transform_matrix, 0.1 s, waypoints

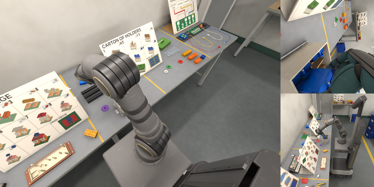R 353 -45 917, -54 2 -84, 3 -100 -4, 37, tips 13 5 104, 12 72 105, 5 37 58. Base. Head -40 55. Camera -5 112 1467, 44 -37 -82, -64 -77 0
matrix: 0.844 0.027 -0.535 0.353 0.043 -0.999 0.017 -0.045 -0.534 -0.037 -0.844 0.917; gripper: 0.037; thumb: 0.013 0.005 0.104; index: 0.012 0.072 0.105; middle: 0.005 0.037 0.058
base: 0.000 0.000 0.000
head: -0.698 0.958

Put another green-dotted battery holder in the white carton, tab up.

matrix: 0.882 0.013 -0.472 0.350 0.025 -1.000 0.020 -0.044 -0.471 -0.029 -0.882 0.905; gripper: 0.023; thumb: 0.012 0.009 0.104; index: 0.013 0.068 0.105; middle: 0.005 0.037 0.057
base: 0.001 -0.001 0.000
